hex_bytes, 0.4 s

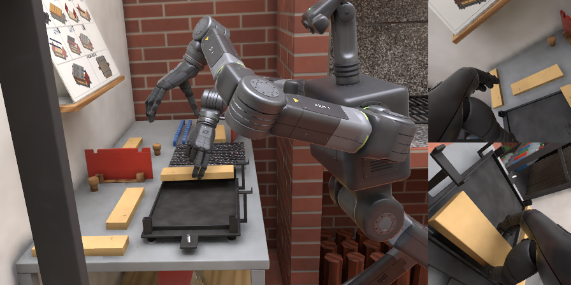R -71 466 1153, -35 94 2, -4 1 -100, 50, tips 16 13 125, 25 78 125, 7 78 126, -10 43 56, -22 42 51. L -114 257 1028, 0 100 0, 99 0 14, 96, tips 15 12 123, 21 -106 124, 4 -106 125, -13 -107 122, -28 -104 102. Base. Camera 1364, -1 31 95, 100 5 0

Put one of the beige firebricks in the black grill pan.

834801860800800800A1F800800800800800800800800800800800800800800800800800800800800800000800800800800800800800800800800800800800800800800800800
